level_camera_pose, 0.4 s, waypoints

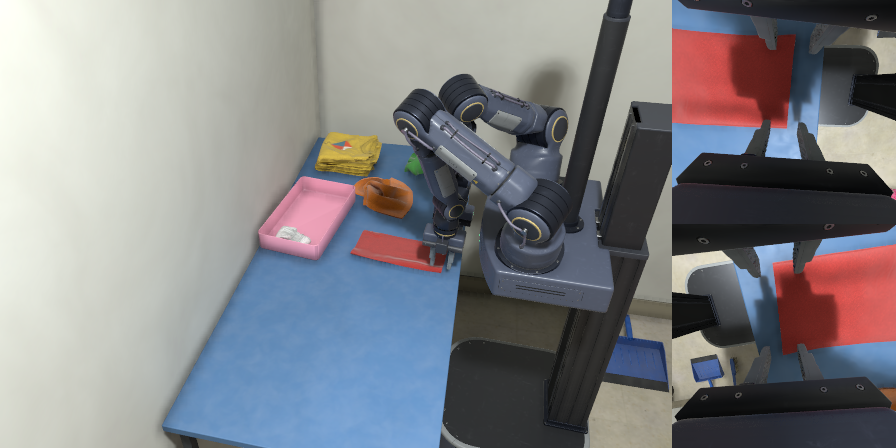R 304 1124 1396, -6 100 -6, -94 -4 34, 38. L 266 1124 1292, -1 100 9, 94 4 -33, 38. Base. Camera 1159, -2 60 80, 100 3 0
R576781599494600494406496534038 L566781573499600509594504467038 B500500500

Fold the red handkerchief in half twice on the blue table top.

R576786599 L567787573
